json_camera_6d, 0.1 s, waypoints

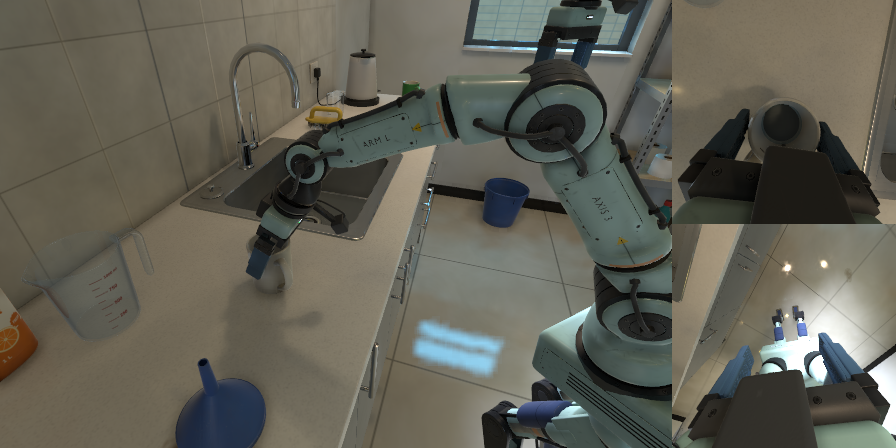R 441 -291 714, 0 83 55, 90 -24 36, 94. L -123 54 662, -40 68 62, 33 -52 79, 94. Camera 481, 0 -83 -55
{"right": {"position": [0.441, -0.291, 0.714], "rotation": [-0.433, -0.499, 0.751, 0.901, -0.242, 0.360], "gripper": 0.094}, "left": {"position": [-0.123, 0.054, 0.662], "rotation": [-0.855, -0.518, 0.020, 0.334, -0.521, 0.785], "gripper": 0.094}}

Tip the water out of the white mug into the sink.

{"right": {"position": [0.441, -0.291, 0.714], "rotation": [-0.434, -0.499, 0.751, 0.901, -0.242, 0.360], "gripper": 0.094}, "left": {"position": [-0.123, 0.053, 0.662], "rotation": [-0.854, -0.519, 0.020, 0.335, -0.521, 0.785], "gripper": 0.094}}
